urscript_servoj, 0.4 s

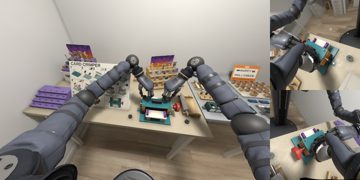R joints 71 22 -52 70 100 -105 -75, 545 -91 121, 0 0 -100, -56 83 0, 17, tips 14 31 124, 24 64 125, 6 63 124, -10 43 56, -22 42 51. L joints 66 22 -50 80 95 -97 -58, 528 57 115, 0 0 -100, 37 93 0, 22, tips 15 -27 125, 23 -64 125, 6 -64 125, -10 -40 66, -21 -39 59. Torso joints 653. Base. Camera 132 20 521, 72 18 -67, 25 -97 0
servoj([1.2455, 0.3760, -0.9101, 1.2197, 1.7408, -1.8276, -1.3104]) # right
rq_move(209) # right
set_thumb([0.014, 0.031, 0.124]) # right
set_index([0.024, 0.064, 0.125]) # right
set_middle([0.006, 0.063, 0.124]) # right
set_ring([-0.010, 0.043, 0.056]) # right
set_little([-0.022, 0.042, 0.051]) # right
servoj([1.1601, 0.3871, -0.8642, 1.4024, 1.6591, -1.6904, -1.0126]) # left
rq_move(197) # left
set_thumb([0.015, -0.027, 0.125]) # left
set_index([0.023, -0.064, 0.125]) # left
set_middle([0.006, -0.064, 0.125]) # left
set_ring([-0.010, -0.040, 0.066]) # left
set_little([-0.021, -0.039, 0.059]) # left
set_torso([0.653])
set_base([0.000, 0.000, 0.0000])

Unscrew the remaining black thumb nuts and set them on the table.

servoj([1.2527, 0.3813, -0.9191, 1.2241, 1.7521, -1.8231, -1.3067]) # right
rq_move(248) # right
set_thumb([0.016, 0.042, 0.121]) # right
set_index([0.023, 0.058, 0.123]) # right
set_middle([0.006, 0.060, 0.123]) # right
set_ring([-0.011, 0.043, 0.056]) # right
set_little([-0.021, 0.042, 0.052]) # right
servoj([1.1482, 0.4011, -0.8594, 1.4342, 1.6424, -1.6595, -0.9561]) # left
rq_move(248) # left
set_thumb([0.017, -0.052, 0.116]) # left
set_index([0.022, -0.054, 0.122]) # left
set_middle([0.005, -0.056, 0.122]) # left
set_ring([-0.010, -0.040, 0.062]) # left
set_little([-0.020, -0.040, 0.056]) # left
set_torso([0.654])
set_base([0.000, 0.000, 0.0003])
